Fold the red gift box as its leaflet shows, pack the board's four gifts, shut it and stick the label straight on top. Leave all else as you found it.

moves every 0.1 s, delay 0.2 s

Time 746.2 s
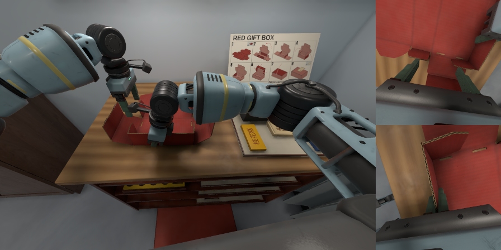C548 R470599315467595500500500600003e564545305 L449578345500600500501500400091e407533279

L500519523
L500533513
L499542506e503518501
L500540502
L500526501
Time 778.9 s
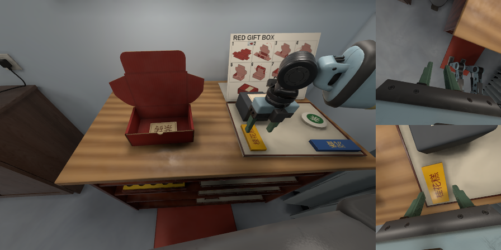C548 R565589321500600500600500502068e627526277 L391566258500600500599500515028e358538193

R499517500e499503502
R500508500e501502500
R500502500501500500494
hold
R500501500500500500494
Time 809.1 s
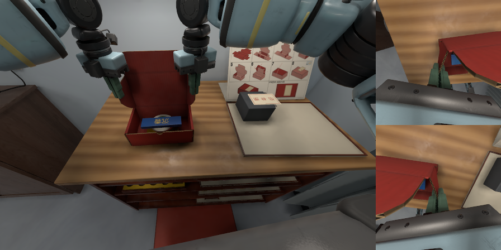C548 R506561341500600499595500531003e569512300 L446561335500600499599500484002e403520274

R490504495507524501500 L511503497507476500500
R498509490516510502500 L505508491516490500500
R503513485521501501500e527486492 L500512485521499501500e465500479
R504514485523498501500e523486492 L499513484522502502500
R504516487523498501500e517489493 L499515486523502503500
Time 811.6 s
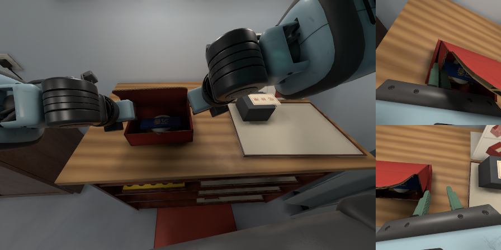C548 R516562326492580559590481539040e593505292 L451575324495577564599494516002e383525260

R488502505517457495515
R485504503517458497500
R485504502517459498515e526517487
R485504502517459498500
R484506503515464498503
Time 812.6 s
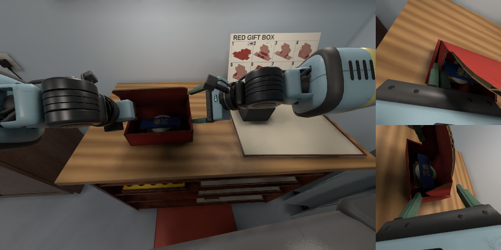C548 R501570333430557543494436576086e613524289 L452575324495577564599494516002e383525260

R497502502500500500495
hold
R501500500500500500495
hold
R500500500500500500495
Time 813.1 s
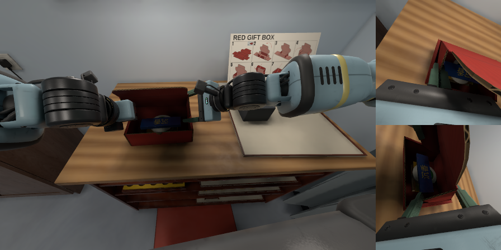C548 R498572335430557543494436576070e610525292 L451575324495577564599494516002e383525260

hold
R500501500500500500495
hold
R500501499499500500495
hold
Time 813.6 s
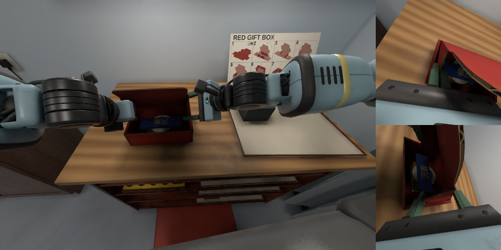C548 R499572335430557543494435576063e610525291 L452575324495577564599494515002e383525260

R500501499499500500495
hold
R500501499499500500504
hold
hold
L500500500500500500516
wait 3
L499494496500501501500
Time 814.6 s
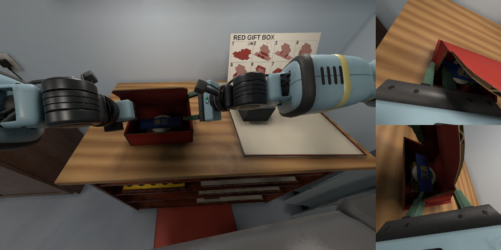C548 R499571335430557543495435576062e610526291 L451575324495577564599494515019e383525260

L497479484500505504500
L490470478498511508507
L473475485495519514500e480485470
R500501500500500500500 L461482497492525518508e477487465
L464484504490529518500e484489472
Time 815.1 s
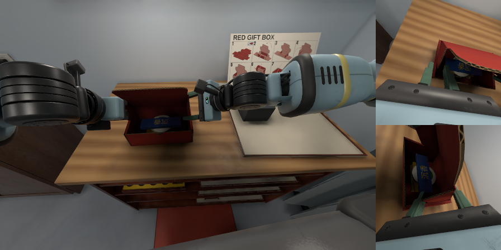C548 R498571335430557543495436576062e610525291 L446565318496578562600506499026e377520252

R500501500 L474483507489531516508
L487481510488534514500
L498478512487536513508
L506477514487537512500
L507477514486537511507
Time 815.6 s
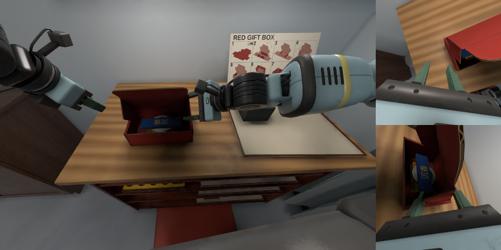C548 R499571335430557543495435576062e610526291 L434556321504588547581525447048e373516245

L508479513487535510500e526487525
L510480512488533509506e530486526
L521482511489530508500e537486529
L533486511491525507500
L546494508495516505500
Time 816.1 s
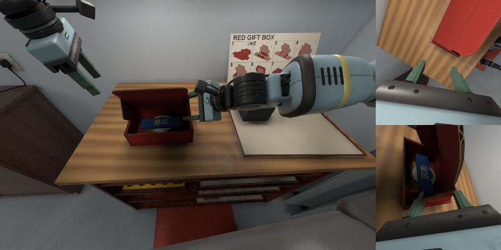C548 R499572335430557543495435576062e610526291 L441544329509598517522515403062e390509260

L553501505
L557504503e538494519
L555504503e538494516
L537503502500500500500e526497510
L513502501
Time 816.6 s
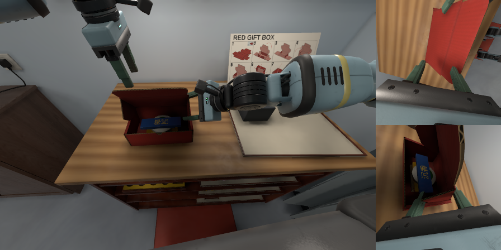C548 R499572335430557543495435576062e610526291 L466543331506599511507511401062e407506271

hold
hold
L500506492
L501513485
L500517483
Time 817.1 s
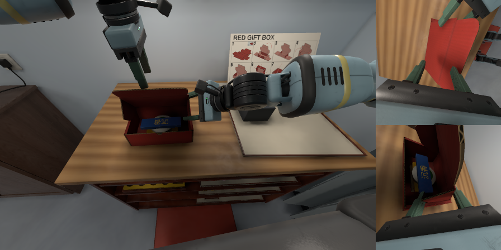C548 R499572335430557543495435576062e610526291 L472544331506599511507511401062e414505273

L500520485
L500524489
R500500501 L500526493e493508500
L499526498e496509502
L499526503500500501495e498510503
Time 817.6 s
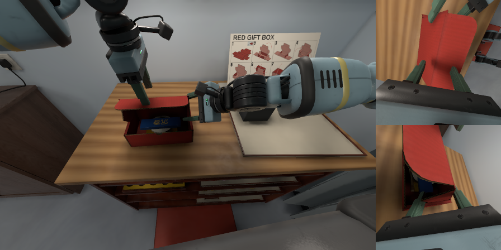C548 R498572334429556544494434575062e610526291 L473554324507599512507511401061e408509272

L499525509503500501500e498510503
L498522514508500501473e497508502
L498516517518499502500e491502496
L498514516524500502500e487500493
L498511510517500501500
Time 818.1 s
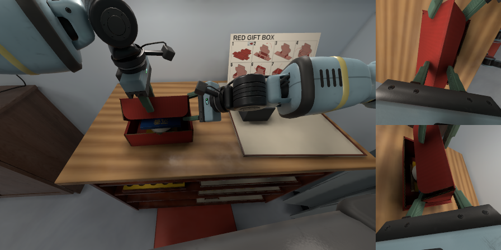C548 R498572335430556544494435575062e610526292 L472563328506598521507520402037e406512273

L499507506506500500497
hold
hold
R500500500499500500525
hold
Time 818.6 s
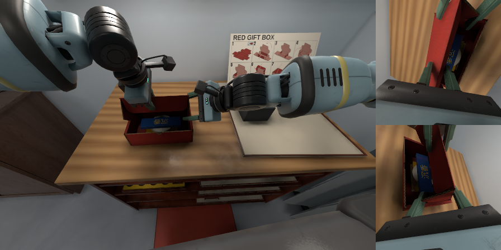C548 R499572335430557544495435576062e610526292 L472565332504591540507540409029e403512271

hold
hold
R502499499
R515488490
R528478482500499500491 L499504500501500500500
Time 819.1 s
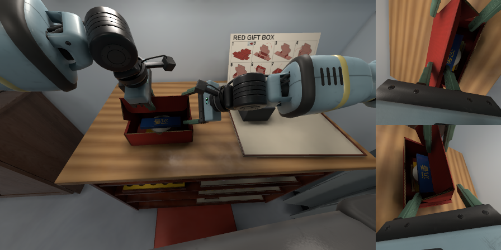C548 R499572335430557543495436577087e610526292 L472565332504592540507540409029e403512271

R528478483e527485475 L499509496509500501500
R520485488500500499486e519488481 L500515493517500502500
R514488491 L500519491520500502500
R514489491500500500490 L499520492521500502500
R515488491 L499520493521500502500
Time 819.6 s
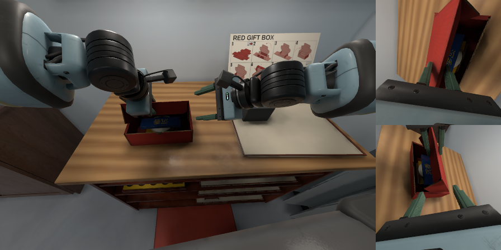C548 R510563327430557543494435576069e621521282 L472569329503583555506555417029e401512270

R514489492 L500519494518500501511
R508493496e509504492 L500514493503500500500
L500510492486500499515
L500505493478499498500e501490497
L500504493476500498500
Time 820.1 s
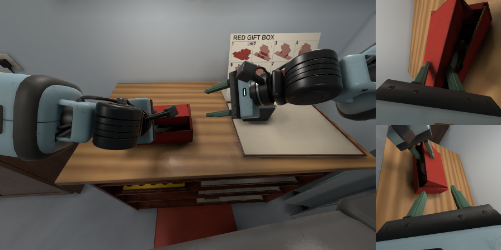C548 R516558324430557543495436576059e627521275 L472577324502572569505569428047e399516270

L500502493475500498500
L501501493476500498519
L501502489477500498500
L502503487479500498500
L501509489487500499500
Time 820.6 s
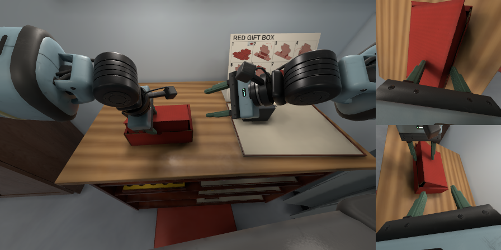C548 R516558324430557543495436576059e627521275 L473578321504593536507536407066e400515270

L500515493495500500500
L500517496
L500514498e500503501
L500509499
L500499499
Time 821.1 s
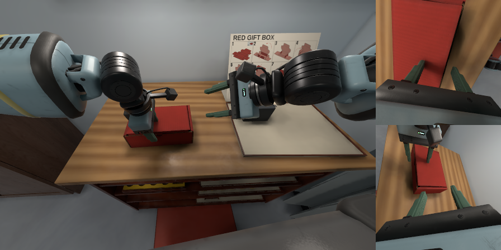C548 R516558324430557543495436576059e627521275 L473583317506598521507521403066e401518272

L500471499
L500446500
L500457500e501481493
L500483500e502490497
hold
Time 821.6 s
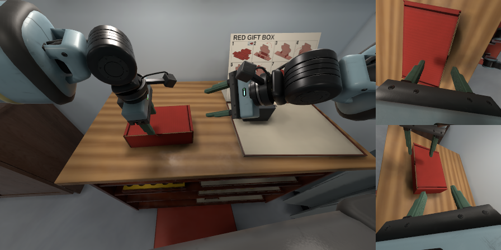C548 R516557324430557543495436576059e627521275 L473570317506597522507521403066e401513271

hold
hold
hold
B501498502
B504493508
B508485516
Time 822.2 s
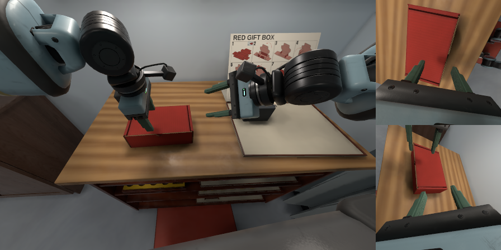C548 R516558324430557543495436576059e627521275 L473569317505598521507521402066e401511270

B512478524
R502501501 B516472530
B518469533
B518468534
B517470534
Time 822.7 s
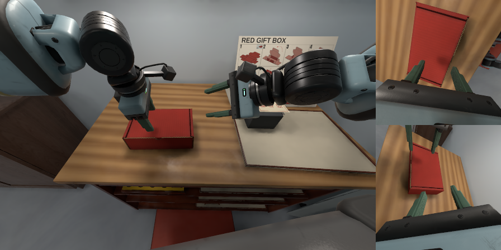C548 R516558324430557543495436576059e627521273 L473569317505598521507521402066e401511270

B515473530
B512479523
B508485516
B504494507
hold
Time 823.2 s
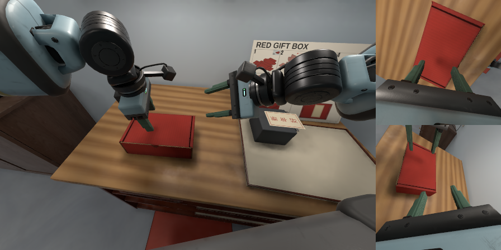C548 R516558323430557543495436576059e627521274 L473569317505598521507521402066e401511269

hold
hold
hold
R520503500502495497497
R538505498504489494500
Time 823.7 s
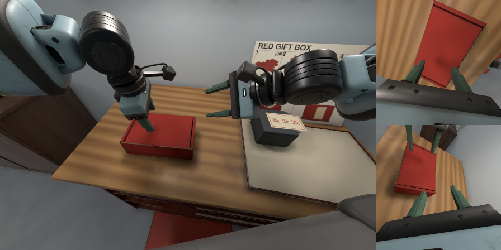C548 R516558324430557543495436576059e628521275 L473569317505598521507521402066e401511270

R548505498505487493496e530529467
R550507498505486493500
R553508499505485492496
R555507500507484493500
R557507499508484493497
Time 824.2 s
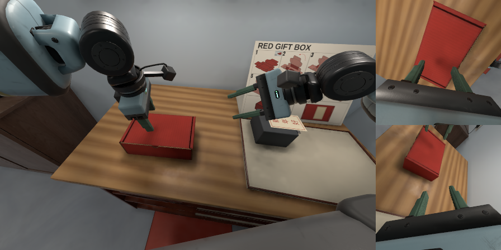C548 R541561323429563532470432567048e641533258 L473569317505598521507521402066e401511270

R558507500508484493500
R558506500508484493496
R557506501508484493500
R558506501509484494497
R558507501509484495500
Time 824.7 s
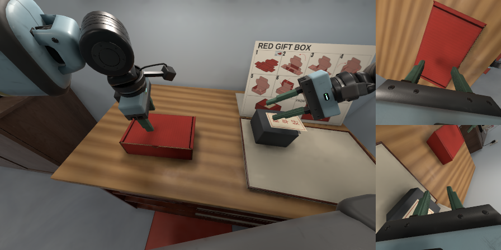C548 R572564322429567521445429544041e647539244 L473569317505598521507521402066e401511270

R559506502510484495496
R558506502510484495500
R549505502508487496500
R526503501504493498500
R506501501
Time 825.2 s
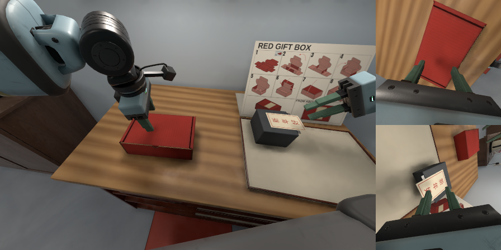C548 R600567322430570513432428516034e648540240 L473569317505598521507521402066e401511270

R499500501500499499500
hold
hold
R496518504
R490534507
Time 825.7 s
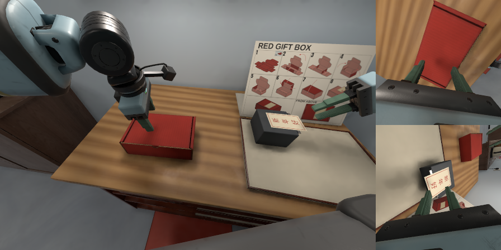C548 R604567322430570511431429512034e647540240 L473569317505598521507521402066e401511270

R486533506500501500500
R486520504500501500488
R492506501
R499496500500500500485
R502491500
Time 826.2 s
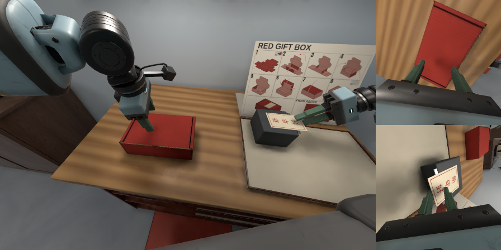C548 R598580325430571512430429512022e647540242 L473569317505598521507521402066e401511270

R501491500500500500489
R502491499
R505493499
hold
R501498500
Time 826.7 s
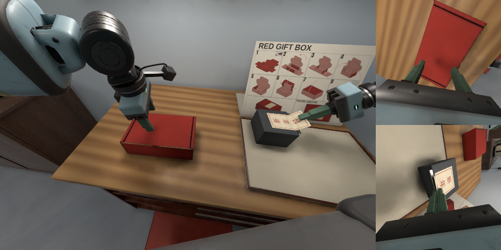C548 R599575325430570512431429512000e647540242 L473569317505598521507521402066e401511270

hold
hold
hold
R497494500
R495488501
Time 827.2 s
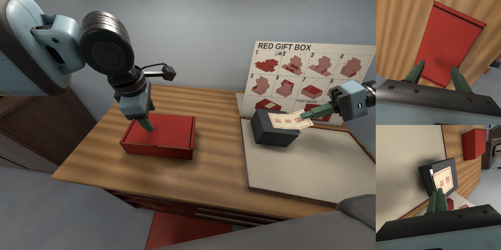C548 R599574325430571512430429512000e647540242 L473569317505598521507521402066e401511270

R494483501
R494479501
R494473501
R494469501
R494467501
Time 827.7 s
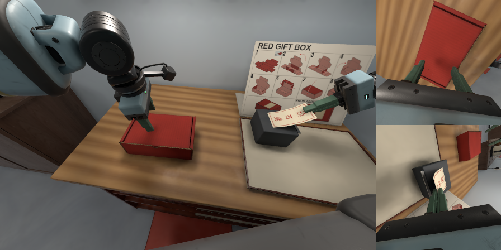C548 R597566325430571512431429512000e647539243 L473569317505598521507521402066e401511270

R494470501
R496481501
hold
hold
hold
